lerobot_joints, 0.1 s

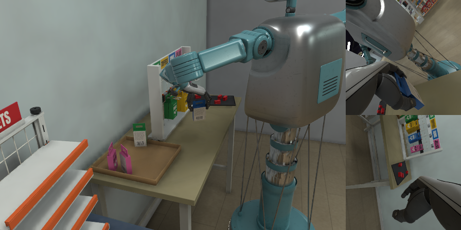R joints 39 101 -81 121 -37 -6 71, 358 -438 152, 44 -28 -85, 59 80 4, 24, tips 15 20 124, 15 74 126, 6 43 74. L joints 9 85 -27 118 -56 70 69, 267 300 193, 10 -23 -97, 53 84 -15, 54, tips 15 -12 125, 24 -81 125, 6 -81 126. Torso joints 375. Base. Camera -626 1159 703, 72 -57 -40, -63 -78 -4
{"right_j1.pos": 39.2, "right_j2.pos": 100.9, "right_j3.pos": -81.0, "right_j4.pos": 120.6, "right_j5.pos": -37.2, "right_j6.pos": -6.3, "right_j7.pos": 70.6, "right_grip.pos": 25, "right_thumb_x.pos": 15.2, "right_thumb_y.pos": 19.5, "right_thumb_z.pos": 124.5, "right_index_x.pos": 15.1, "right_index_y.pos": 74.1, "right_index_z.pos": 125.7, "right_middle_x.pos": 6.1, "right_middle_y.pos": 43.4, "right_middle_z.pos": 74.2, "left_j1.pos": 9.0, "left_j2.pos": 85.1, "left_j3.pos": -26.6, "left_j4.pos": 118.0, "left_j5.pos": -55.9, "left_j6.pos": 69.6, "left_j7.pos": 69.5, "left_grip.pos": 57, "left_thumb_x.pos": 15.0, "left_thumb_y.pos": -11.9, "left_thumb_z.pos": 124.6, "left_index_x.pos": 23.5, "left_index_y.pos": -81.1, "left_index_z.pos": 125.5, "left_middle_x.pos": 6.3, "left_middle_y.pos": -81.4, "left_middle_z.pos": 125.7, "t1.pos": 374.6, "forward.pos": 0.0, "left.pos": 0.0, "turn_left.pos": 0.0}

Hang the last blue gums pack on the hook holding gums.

{"right_j1.pos": 39.2, "right_j2.pos": 100.9, "right_j3.pos": -81.1, "right_j4.pos": 120.5, "right_j5.pos": -37.3, "right_j6.pos": -6.3, "right_j7.pos": 70.6, "right_grip.pos": 25, "right_thumb_x.pos": 15.7, "right_thumb_y.pos": 19.1, "right_thumb_z.pos": 124.4, "right_index_x.pos": 15.1, "right_index_y.pos": 74.2, "right_index_z.pos": 125.6, "right_middle_x.pos": 6.0, "right_middle_y.pos": 43.3, "right_middle_z.pos": 74.2, "left_j1.pos": 15.1, "left_j2.pos": 76.2, "left_j3.pos": -27.3, "left_j4.pos": 119.6, "left_j5.pos": -64.8, "left_j6.pos": 78.0, "left_j7.pos": 71.8, "left_grip.pos": 41, "left_thumb_x.pos": 15.2, "left_thumb_y.pos": -16.6, "left_thumb_z.pos": 124.4, "left_index_x.pos": 23.2, "left_index_y.pos": -78.3, "left_index_z.pos": 125.4, "left_middle_x.pos": 6.2, "left_middle_y.pos": -80.0, "left_middle_z.pos": 125.2, "t1.pos": 374.6, "forward.pos": 0.0, "left.pos": 0.0, "turn_left.pos": 0.0}
